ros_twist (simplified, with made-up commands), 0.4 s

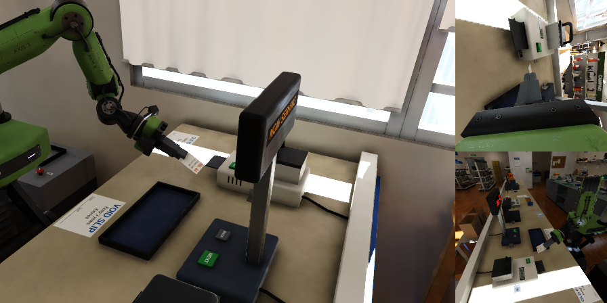R 488 268 948, 85 21 -47, 48 0 87, 0. Camera 913 -547 1457, -30 83 -47, 93 37 6

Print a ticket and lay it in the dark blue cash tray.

twist: {linear: {x: -0.014, y: -0.229, z: -0.007}, angular: {x: 0.00, y: 0.32, z: 0.00}}
gripper: {position: 0.000}
